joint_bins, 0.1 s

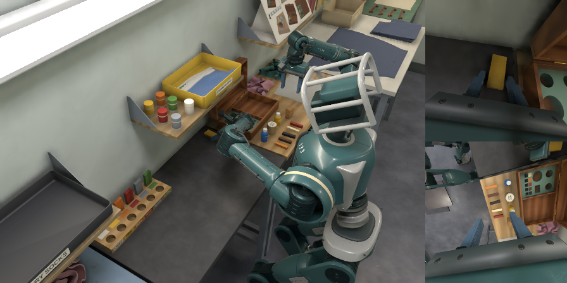R joints 135 69 -94 117 -57 116 -35, 311 -304 1082, 0 -1 -100, 100 -1 0, 58. L joints 96 -15 -117 68 57 -60 -86, 570 -151 821, 70 -8 -71, -12 -99 0, 47. Torso joints 285. Base. Camera -134 1045 1958, 40 -65 -65, -85 -52 0

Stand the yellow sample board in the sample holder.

128 128 128 128 128 128 128 135 128 128 128 128 128 128 128 108 128 128 128 128
